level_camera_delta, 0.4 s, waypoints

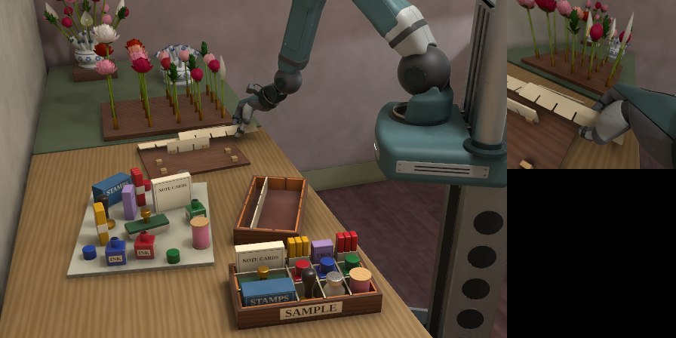R -66 607 1500, -47 87 -17, -34 0 94, 10, tips 15 28 124, 16 63 124, 6 44 66. Base. Camera 637, -1 44 90, 100 2 0

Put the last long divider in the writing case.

R486449443500488500492t500506499i500496499m500501498 B500500500
